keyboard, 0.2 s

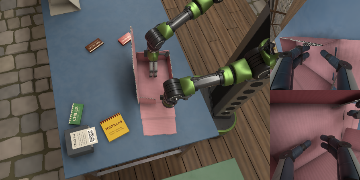R 94 1079 610, 1 86 -51, 3 -51 -86, 24, tips 0 -18 144, 12 22 147, -12 22 146. L 165 1048 490, 6 74 66, -7 67 -74, 28, tips 0 23 146, 12 -22 147, -12 -22 147. Base. Camera 1105, 0 90 43, 100 0 0

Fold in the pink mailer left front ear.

R> z33 thumb 0 -1 0 L> a14 r1 s12 q5 index 0 -1 1
